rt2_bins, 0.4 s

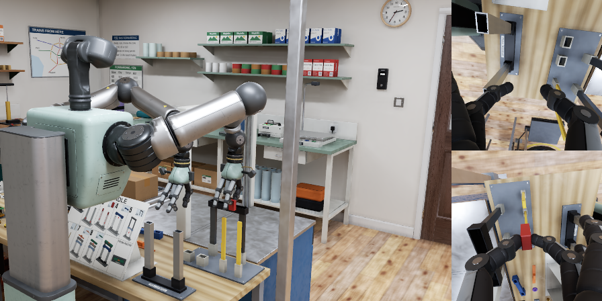R 524 -252 305, -4 0 -100, -100 0 4, 8, tips 0 -14 144, 23 78 145, 0 11 145, -23 78 145. L 395 -108 290, -5 0 -100, 100 5 -5, 37, tips 0 28 145, 23 -100 132, 0 -27 147, -23 -97 134. Base. Camera -787 -1124 814, 81 56 -20, 57 -82 2

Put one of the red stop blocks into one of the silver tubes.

0 109 147 128 128 128 128 255 128 128 128 128 128 128 128 128 128 128 128 128 180 178 132 127 126 135 178 128 128 128 128 128 128 128 128 128 128 128 128 128 128 128
